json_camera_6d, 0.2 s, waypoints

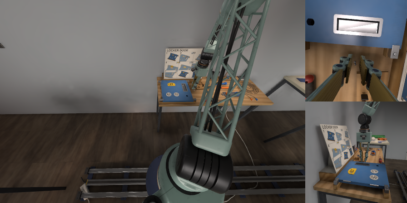R 425 -158 1055, 0 64 77, 4 -77 64, 21. Base. Camera 774, 0 -64 -77
{"arm": {"position": [0.425, -0.158, 1.055], "rotation": [-0.999, -0.033, 0.023, 0.041, -0.770, 0.636], "gripper": 0.021}, "base": [0.000, 0.000, 0.000]}

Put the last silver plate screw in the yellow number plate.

{"arm": {"position": [0.427, -0.149, 1.062], "rotation": [-0.993, 0.088, -0.077, -0.116, -0.766, 0.633], "gripper": 0.021}, "base": [0.000, 0.000, 0.000]}
